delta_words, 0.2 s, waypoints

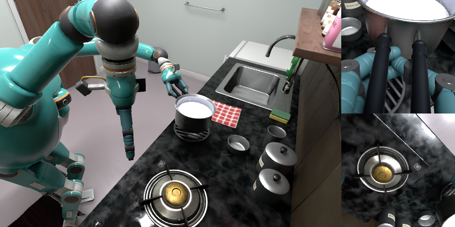R -82 318 332, 0 100 0, -27 0 96, 126, tips 0 -75 146, 12 74 147, -12 74 147. L 80 478 704, 45 47 -76, -85 -4 -52, 0, tips 0 1 141, 12 -5 145, -12 -2 144. Camera 670, 4 63 78, 100 -7 0

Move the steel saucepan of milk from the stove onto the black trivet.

R left 1 down 1 tipaway 0 L right 8 down 18 away 43 tipnear 2 ccw 1 tipright 1t500484491i500517492m500512494
